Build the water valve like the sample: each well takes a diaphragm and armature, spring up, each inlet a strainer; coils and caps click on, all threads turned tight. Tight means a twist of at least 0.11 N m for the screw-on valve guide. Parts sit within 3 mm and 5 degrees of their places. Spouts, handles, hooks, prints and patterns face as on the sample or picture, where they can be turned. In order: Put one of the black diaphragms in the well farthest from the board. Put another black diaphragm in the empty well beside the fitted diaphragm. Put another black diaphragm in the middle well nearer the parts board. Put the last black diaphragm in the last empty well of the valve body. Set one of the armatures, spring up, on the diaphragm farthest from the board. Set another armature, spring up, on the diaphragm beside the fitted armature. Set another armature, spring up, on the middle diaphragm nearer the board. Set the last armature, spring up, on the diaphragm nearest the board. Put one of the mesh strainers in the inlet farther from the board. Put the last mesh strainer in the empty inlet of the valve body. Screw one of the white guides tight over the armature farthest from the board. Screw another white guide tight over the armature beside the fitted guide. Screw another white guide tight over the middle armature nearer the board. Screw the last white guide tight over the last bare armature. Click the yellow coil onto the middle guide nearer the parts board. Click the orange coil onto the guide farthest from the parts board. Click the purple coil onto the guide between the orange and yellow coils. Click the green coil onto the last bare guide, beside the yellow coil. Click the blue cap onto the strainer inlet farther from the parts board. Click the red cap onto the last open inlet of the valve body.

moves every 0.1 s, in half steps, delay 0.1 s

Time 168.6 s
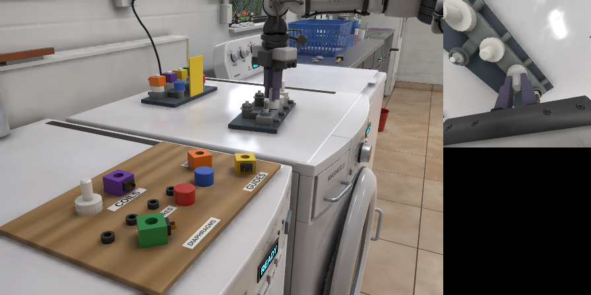C522 R533563502500600500561500421015e622504482

R501502501501572499510
R501502501500544500500
R501502501499524499500
hold
R499500499500496500500
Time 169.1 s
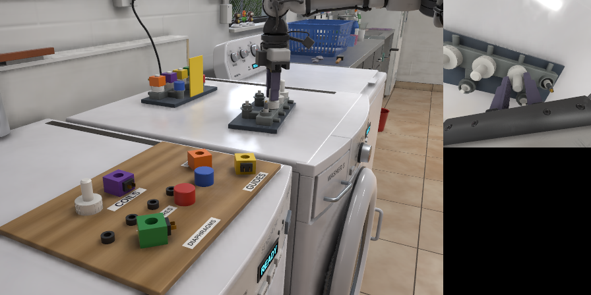C522 R533563503500600500519500402025e621500480

R501498499501474501500
R501498499500450500500
R500500500500420500500
R497502500500398500500
R500502500500388500500e502534511
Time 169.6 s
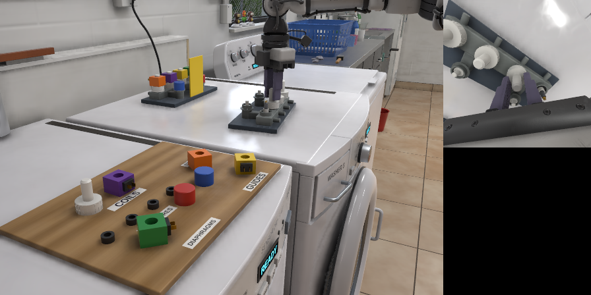C522 R533563502500600500549500413025e621502481

R499500499500386500500
R500500500500386500500
R500500500500386500500
R500500500500386500500
R500500500499386501500
